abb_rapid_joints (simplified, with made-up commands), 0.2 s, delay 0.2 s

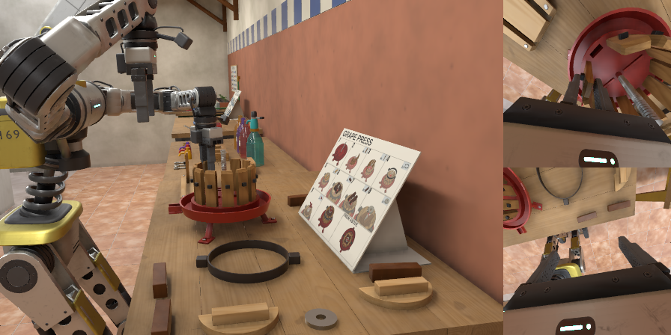R joints 128 71 -82 126 -51 115 -114, 260 -270 372, 0 0 -100, 0 -100 0, 110. L joints 83 44 -82 116 -93 96 -78, 387 150 167, 0 0 -100, 50 -86 0, 26. Torso joints 400. Base. Camera 349 -1135 445, 13 97 -22, 99 -14 -3
T_ROB_R: MoveAbsJ [127.9,70.6,-82.4,126.5,-51.2,115.1,-114.2], v10, fine, tool0;
T_ROB_R: g_MoveTo 110.0;
T_ROB_L: MoveAbsJ [83.1,44.0,-81.5,116.0,-92.9,95.6,-78.3], v10, fine, tool0;
T_ROB_L: g_MoveTo 26.0;
Set_torso [399.5];
Set_base [0.0,0.0,0.0];

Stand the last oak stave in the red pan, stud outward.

T_ROB_L: MoveAbsJ [86.1,43.7,-79.2,115.6,-89.1,98.7,-77.9], v150, fine, tool0;
